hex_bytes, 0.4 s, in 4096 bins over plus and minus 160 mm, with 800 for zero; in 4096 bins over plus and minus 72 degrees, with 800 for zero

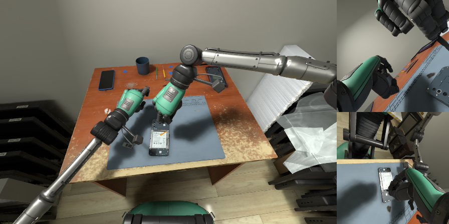R 4 412 280, -2 99 11, -66 7 -75, 0, tips 13 38 124, 21 48 122, 4 54 123, -9 33 67, -19 34 62. L -94 434 401, 26 63 73, -38 76 -52, 10, tips 17 -29 107, 18 -65 108, 6 -43 74, -10 -40 66, -21 -40 60. Base. Head 0 44. Camera 1259, 0 80 60, 100 0 0

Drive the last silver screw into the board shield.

7FA7DC8017C17BD4FDFEC800800800800800800800800800800800800800800800800800800800800800E47800800800800800800800800800800800800800800800800800800800800
